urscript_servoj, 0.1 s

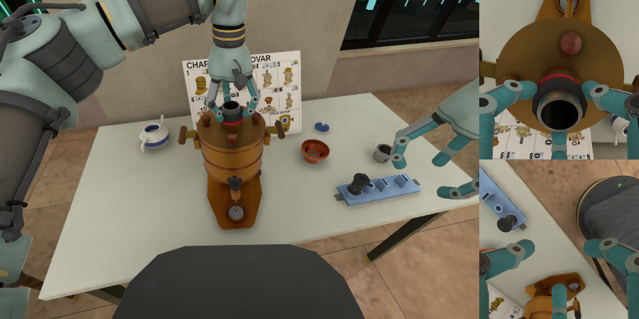R joints 128 66 -94 129 -106 131 75, 316 -308 309, 0 0 -100, -55 84 0, 60, tips 0 -38 147, 33 19 146, -33 19 146. L joints 103 9 -83 73 -126 128 153, 537 9 273, 0 0 -100, -68 73 0, 55, tips 0 35 147, 30 -18 147, -31 -18 147. Torso joints 257. Base. Camera 105 -3 571, 67 -1 -74, -2 -100 0
servoj([2.2264, 1.1585, -1.6378, 2.2536, -1.8533, 2.2786, 1.3175]) # right
rq_move(147) # right
set_thumb([0.000, -0.038, 0.147]) # right
set_index([0.033, 0.019, 0.146]) # right
set_middle([-0.033, 0.019, 0.146]) # right
servoj([1.7990, 0.1574, -1.4505, 1.2736, -2.1954, 2.2348, 2.6754]) # left
rq_move(157) # left
set_thumb([0.000, 0.035, 0.147]) # left
set_index([0.030, -0.018, 0.147]) # left
set_middle([-0.031, -0.018, 0.147]) # left
set_torso([0.257])
set_base([0.000, 0.000, 0.0000])

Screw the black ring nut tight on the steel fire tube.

set_thumb([0.000, -0.038, 0.146]) # right
set_index([0.034, 0.020, 0.147]) # right
set_middle([-0.034, 0.020, 0.147]) # right
servoj([1.8284, 0.1621, -1.5033, 1.2820, -2.1208, 2.1681, 2.2692]) # left
rq_move(185) # left
set_thumb([0.000, 0.030, 0.145]) # left
set_index([0.023, -0.014, 0.144]) # left
set_middle([-0.023, -0.014, 0.144]) # left
set_base([0.000, 0.000, -0.0006])
